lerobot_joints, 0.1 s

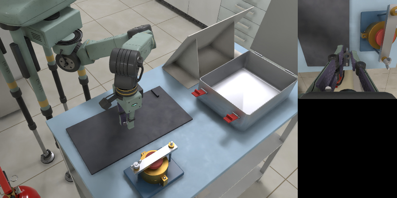R joints -22 113 69 83 67 112 45, 682 -206 183, -1 0 -100, 90 -43 -1, 15. Torso joints 573. Base. Camera 1025 -643 862, -36 59 -72, 85 53 1
{"j1.pos": -22.0, "j2.pos": 112.9, "j3.pos": 69.2, "j4.pos": 83.3, "j5.pos": 67.2, "j6.pos": 112.1, "j7.pos": 45.2, "grip.pos": 13, "t1.pos": 573.1, "forward.pos": 0.0, "left.pos": 0.0, "turn_left.pos": 0.0}

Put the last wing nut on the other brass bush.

{"j1.pos": -18.9, "j2.pos": 112.8, "j3.pos": 72.3, "j4.pos": 72.2, "j5.pos": 71.9, "j6.pos": 113.1, "j7.pos": 55.2, "grip.pos": 0, "t1.pos": 573.1, "forward.pos": 0.0, "left.pos": 0.0, "turn_left.pos": 0.0}
